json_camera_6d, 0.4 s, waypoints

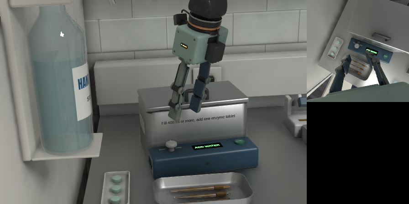R 70 9 979, -15 85 51, 71 -26 65, 55. Camera 515, -4 -94 -34
{"arm": {"position": [0.070, 0.009, 0.979], "rotation": [-0.688, -0.456, 0.564, 0.710, -0.264, 0.652], "gripper": 0.055}}

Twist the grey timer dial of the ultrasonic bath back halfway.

{"arm": {"position": [0.074, -0.002, 0.970], "rotation": [-0.687, -0.451, 0.569, 0.712, -0.262, 0.652], "gripper": 0.055}}
